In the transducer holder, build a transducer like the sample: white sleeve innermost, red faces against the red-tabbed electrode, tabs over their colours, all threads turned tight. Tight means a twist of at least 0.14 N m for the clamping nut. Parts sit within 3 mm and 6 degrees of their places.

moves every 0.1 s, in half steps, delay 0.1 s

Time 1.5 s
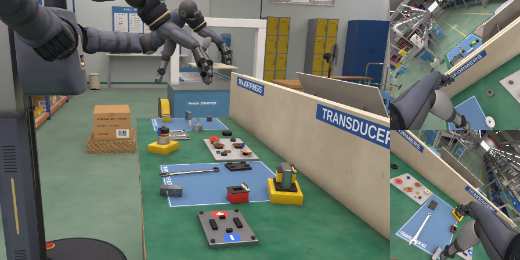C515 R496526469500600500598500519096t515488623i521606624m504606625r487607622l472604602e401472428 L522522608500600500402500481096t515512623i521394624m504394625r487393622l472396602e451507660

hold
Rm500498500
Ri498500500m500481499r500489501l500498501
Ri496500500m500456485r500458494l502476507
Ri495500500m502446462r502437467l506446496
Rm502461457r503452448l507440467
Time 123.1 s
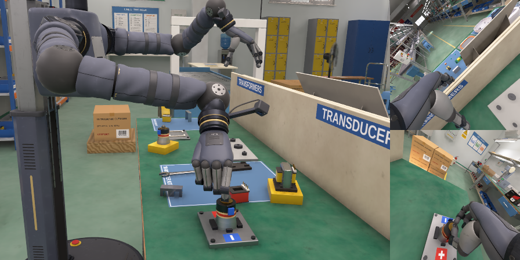C515 R519577407506599485472487405002t517534606i518558608m506545563r490543556l478542551e447521430 L547522578500600500400500502096t515512623i521394624m504394625r487393622l472396602e488507644

R498500505501562502500
R498500501501534502500
R498500501500512500500
hold
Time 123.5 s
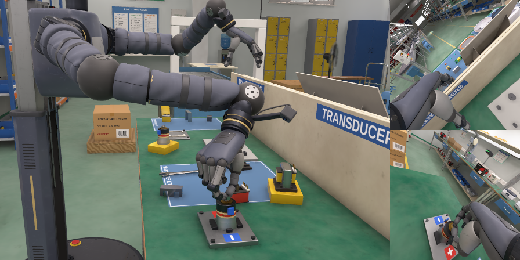C515 R519577408499599484438487422002t517534606i518558607m506545563r490543556l478542551e455523436 L547522578500600500400500502096t515512623i521394624m504394625r487393622l472396602e488507644

hold
hold
Rt501506498i501494497
R499500498500494500500t500502499i500498499
R499500498500474500500t500499500i500501500
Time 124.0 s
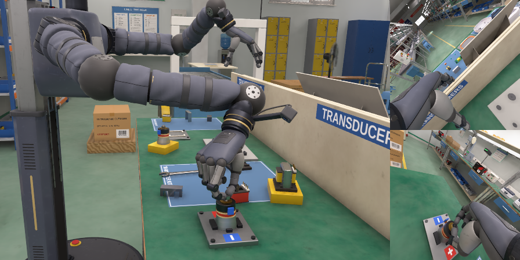C515 R519577408500599484438487422002t518534606i518558608m506545563r490543556l478542551e455523435 L547522578500600500400500502096t515512623i521394624m504394625r487393622l472396602e488507644

R498500496500452500500t500498500i500502500
R497500495503426501500t500497500i500503500
R497500495505406502500
R498500496504396503500
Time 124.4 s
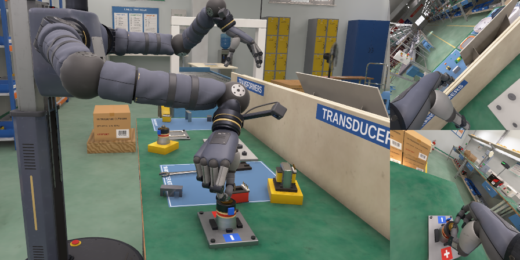C515 R519578407505599487478488403006t518531606i518560608m506545563r490543556l478542551e440519426 L547522578500600500400500502096t515512623i521394624m504394625r487393622l472396602e488507644

R499498498504394503500
R502498499505394504500i500501500m500500501r500499501l500500501
R504498498504398503500t500501500m500499505r500498503l501498503
R504498498504412503500m500500506r500499503l501497504
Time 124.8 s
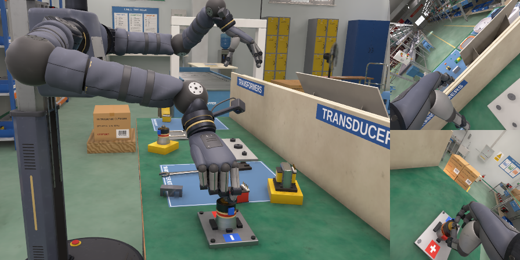C515 R519578407509600496554492416007t518531606i518561608m506544564r490542557l478542552e421511420 L547522578500600500400500502096t515512623i521394624m504394625r487393622l472396602e488507644

R502496499501426502500m500500506r500499506l501497504
R502496499501432502500m500500506r500499505l500499505
R504498498501438502500r500499505l500501503
R504498500500442500500r500500502l501500501
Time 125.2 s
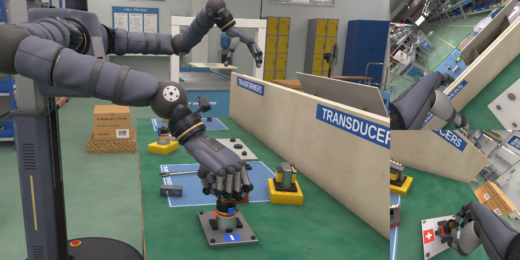C515 R519578407507600502591494458007t518531606i518562608m506544572r490541563l478538558e416508419 L547522578500600500400500502096t515512623i521394624m504394625r487393622l472396602e488507644

R503498501498444501500r500500501l501500501
R502500499499444503500r500500501
R501500502499442503500m500500501
R503498501499438503500e532510506
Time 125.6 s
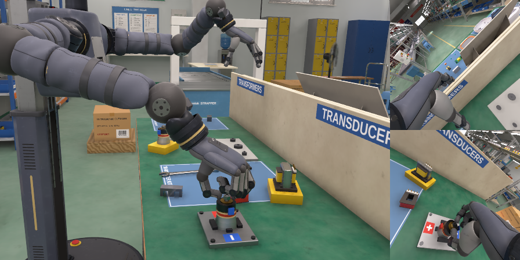C515 R520577407504600503600496499007t518531606i518562608m506544573r490540565l479539559e419510420 L547522578500600500400500502096t515512623i521394624m504394625r487393622l472396602e488507644

R504500503498434501500
R505498504496424500500
R502502504495410503500
R502498504496414502500
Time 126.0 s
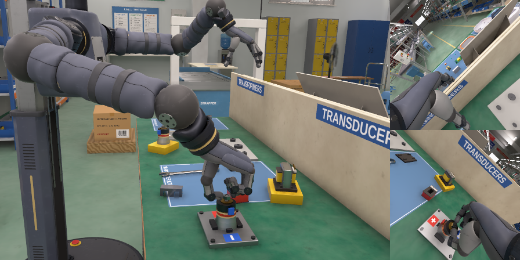C515 R520577407501600503586498552006t518531606i518562608m506544574r490540566l479539559e434516424 L547522578500600500400500502096t515512623i521394624m504394625r487393622l472396602e488507644

R500498504496430500500
R499498503494454501500
R498498501496480502500
hold
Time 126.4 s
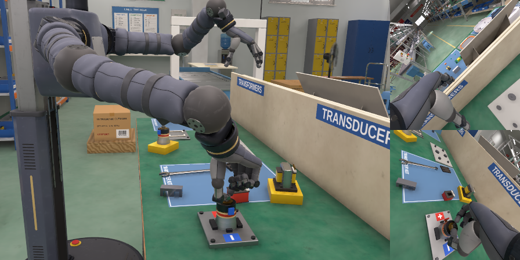C515 R521577408500600500554500584006t518531606i518562608m506544574r490540566l479539559e448518430 L547522578500600500400500502096t515512623i521394624m504394625r487393622l472396602e488507644

hold
R500502500
hold
Rt500501500
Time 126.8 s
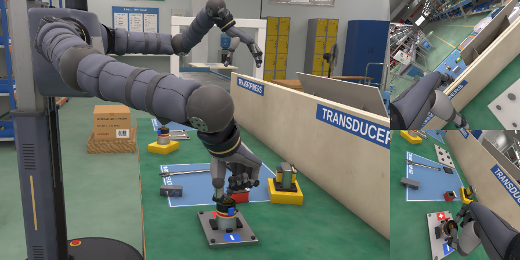C515 R520577408500600500554500584006t518531606i518562608m506544574r490540566l479539559e448518430 L547522578500600500400500502096t515512623i521394624m504394625r487393622l472396602e488507644

Rt500505500i500495500
hold
Ri500495500
Rt500499499i500499499
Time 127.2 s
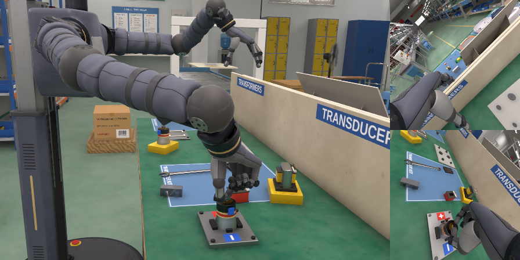C515 R520577408500600500554500584002t518534606i518559608m506544574r490540566l479539559e448518430 L547522578500600500400500502096t515512623i521394624m504394625r487393622l472396602e488507644

Rt500502498i501496498m500500498r500500499l500501499
Rt500506496i501494496m500500497r500500497l500500497
R499500498500516500500t501506497i502493496m500500497l501500497
R499500498500538500500t501507497i502492496m500500497r500500497l501501497
R498500496500562500500i501492496m500500497r500500497
R498500496500584500500m500500497l500500498
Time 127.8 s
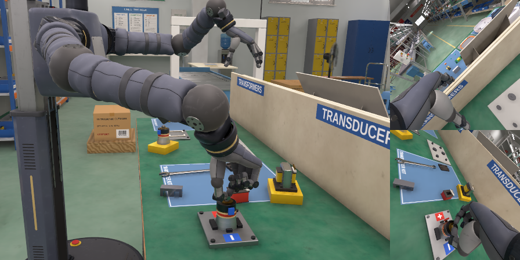C515 R521577408499600500570501572002t518534606i519558608m506544570r490540562l479540555e437517425 L547522578500600500400500502096t515512623i521394624m504394625r487393622l472396602e488507644

R498500496500588500500m500500497r500500497l500500498
R497502499499578498500
R499502498499570498500m500500497r500501497l500501498
R499502498502566499500
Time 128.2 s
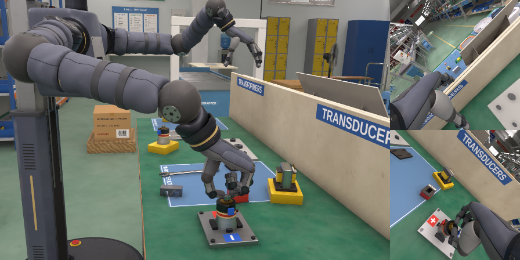C515 R520577407499600499598501518002t518534606i518558608m506544566r490540559l479540553e422511420 L547522578500600500400500502096t515512623i521394624m504394625r487393622l472396602e488507644

R499502498502564499500
R497502499500564500500m500501498r500501499l500501499
R497502499500564500500
R499502498500570500500
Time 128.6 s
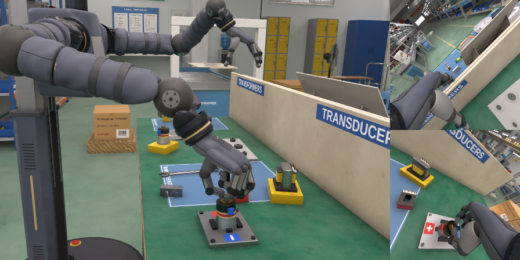C515 R520577407499600500595501470002t518534606i518558608m506545563r490542557l478541551e419509420 L547522578500600500400500502096t515512623i521394624m504394625r487393622l472396602e488507644

R499502498500578500500r499501499e521504502
R499500498499586498500
R499500498500594500500
R497502499500602500500
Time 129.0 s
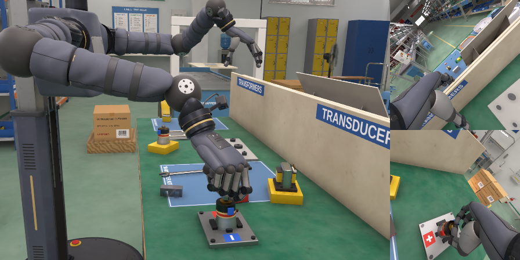C515 R519577407500600501561500421002t518534606i518558608m506545563r490542556l478542551e427512421 L547522578500600500400500502096t515512623i521394624m504394625r487393622l472396602e488507644

R497502499498606501500e583524527
R498502501498606501500
R500502500501606502500
R498502501501598502500
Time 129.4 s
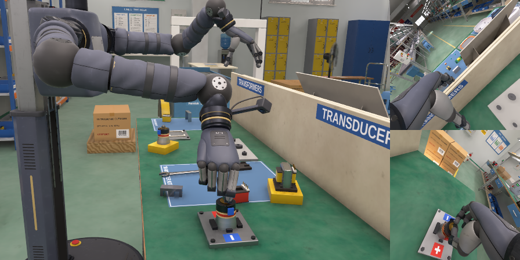C515 R519577407501600500486500401002t518534606i518558608m506545563r490542556l478542551e445518428 L547522578500600500400500502096t515512623i521394624m504394625r487393622l472396602e488507644

R499502503500578500500
R498502501500554500500
R498502501501526502500
hold
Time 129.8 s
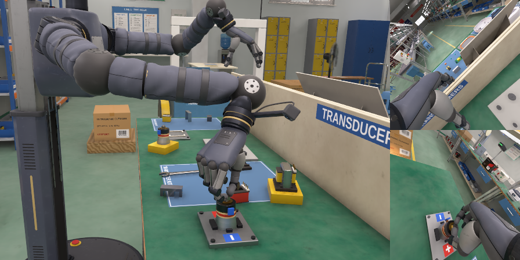C515 R519577408500600500438500421002t518534606i518558608m506545563r490542556l478542551e455520435 L547522578500600500400500502096t515512623i521394624m504394625r487393622l472396602e488507644

R499500498500500500500
hold
hold
Rt500506497i501493496
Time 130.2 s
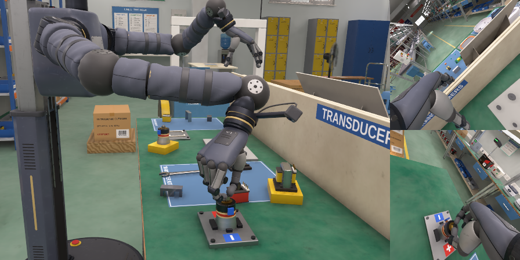C515 R519577408500600500438500422002t518534606i518558608m506545563r490542556l478542551e455520435 L547522578500600500400500502096t515512623i521394624m504394625r487393622l472396602e488507644

R499502498500496500500t500503499i500497499
R499502498500476500500t500499500i500501500
R499502498500452500500t500498500i500502500e460486471
R498500496500426500500t500497501i500503500
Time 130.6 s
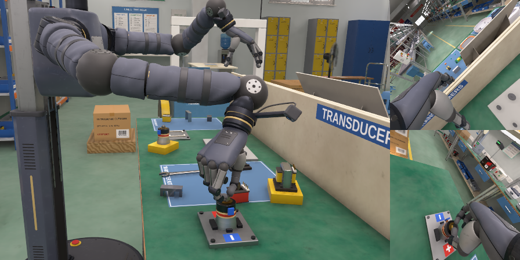C515 R519577408500600500448500414003t518533606i518558608m506545563r490542556l478542551e451519432 L547522578500600500400500502096t515512623i521394624m504394625r487393622l472396602e488507644

R498500496502406499500t500498500
R499500498502398499500
R500500500500396500500
R502500499500396500500
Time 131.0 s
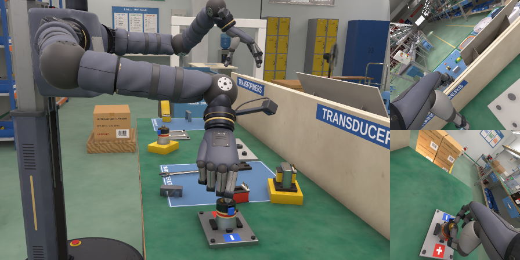C515 R519577407500600500515500401007t518531606i518561608m506545563r490542556l478542551e433515423 L547522578500600500400500502096t515512623i521394624m504394625r487393622l472396602e488507643

R502500499502398499500
R503498501501406497500t500501500i500502500m500499503r500499502l500499501
R503496501501412497500
R501498502502420499500m500499504l500500501
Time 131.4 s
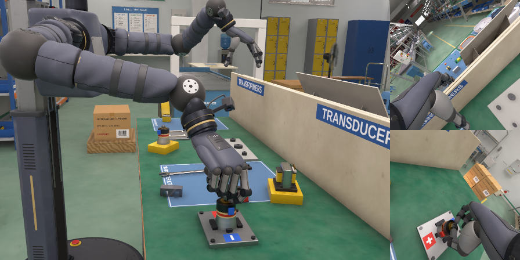C515 R519578407499600500578501437007t518531606i518562608m506544565r490542557l478541552e421510420 L547522578500600500400500502096t515512623i521394624m504394625r487393622l472396602e488507644

R503498501501428497500m500500506r500500502l501498503
R504498498499434498500m500500506r500499506l501499505
R502498499499436498500m500500505
R503498501502436499500t499500500m500500503r500500504l500500502
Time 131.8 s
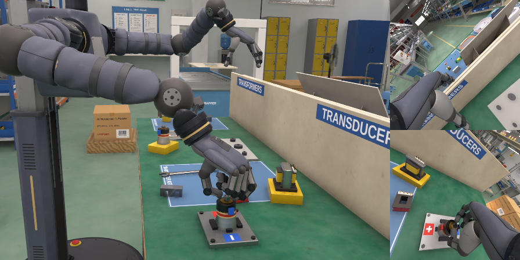C515 R520577407499600500599501486007t518532606i518563608m506544571r490541562l478539556e420510420 L547522578500600500400500502096t515512623i521394624m504394625r487393622l472396602e488507644

R503500501500436500500r500500502l500500502e525508505
R502500504499432498500m500500501r500500502
R502498504500422500500l501500502
R502500504500412500500r500500501
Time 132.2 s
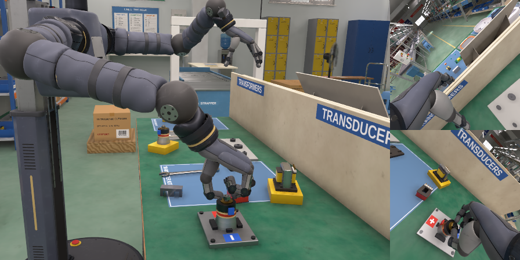C515 R520577407499600500593501536007t517532606i518563608m506543574r490540565l478539558e428513422 L547522578500600500400500502096t515512623i521394624m504394625r487393622l472396602e488507644

R504500503502420499500
R501500502500438500500
R498498501498464501500
hold
